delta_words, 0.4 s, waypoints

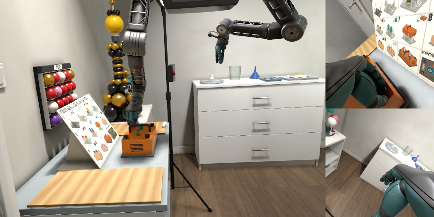R 341 82 1591, 0 100 0, 7 0 100, 96, tips 15 -12 123, 21 106 124, 4 106 125, -13 107 122. L -180 371 1322, 0 100 -1, 26 0 96, 22, tips 15 -26 125, 23 -63 125, 6 -63 125, -10 -40 66. Base. Camera 476, -1 22 98, 100 6 0

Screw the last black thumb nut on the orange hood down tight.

R right 0 L left 1 down 1 away 1 cw 39 close 17t501495499i500503499m500503499r500500499 B500500500
